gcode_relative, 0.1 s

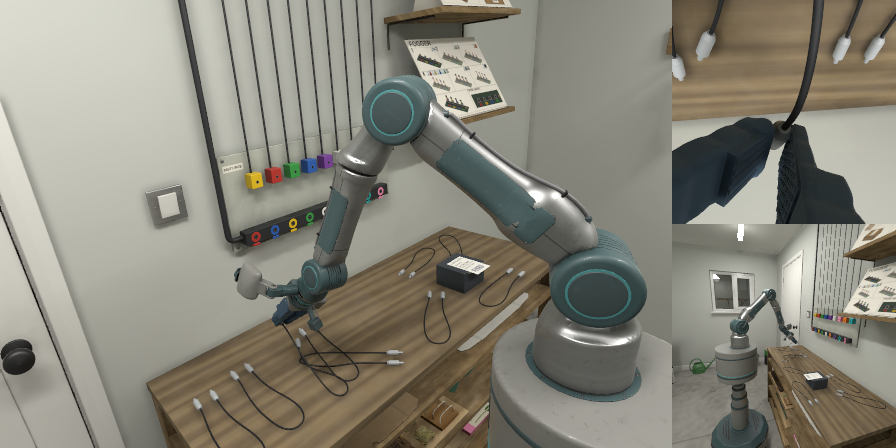R 667 170 138, 71 5 -70, 24 92 30, 9. Base. Camera -93 688 716, 67 -66 -35, -72 -68 -9

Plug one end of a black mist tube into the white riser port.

G91 G1 X-5.1 Y1.9 Z18.4 A0.8 B0.4 C0.8 S0.0
